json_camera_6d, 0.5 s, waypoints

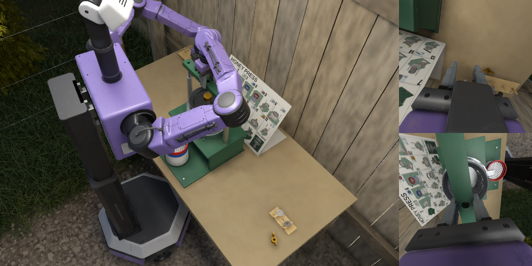R 34 -206 1384, 1 59 81, -81 47 -34, 36. L -3 -323 1765, -7 66 75, -66 -60 46, 40. Base. Camera 1394, -1 -59 -80
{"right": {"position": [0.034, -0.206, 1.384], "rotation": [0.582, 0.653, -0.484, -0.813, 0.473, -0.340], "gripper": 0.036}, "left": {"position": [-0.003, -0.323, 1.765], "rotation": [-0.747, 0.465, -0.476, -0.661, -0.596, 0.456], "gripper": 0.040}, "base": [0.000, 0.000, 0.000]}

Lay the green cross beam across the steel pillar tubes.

{"right": {"position": [0.033, -0.208, 1.380], "rotation": [0.582, 0.654, -0.484, -0.813, 0.473, -0.339], "gripper": 0.026}, "left": {"position": [-0.016, -0.342, 1.832], "rotation": [-0.402, 0.698, -0.592, -0.915, -0.315, 0.250], "gripper": 0.040}, "base": [0.000, 0.000, 0.000]}
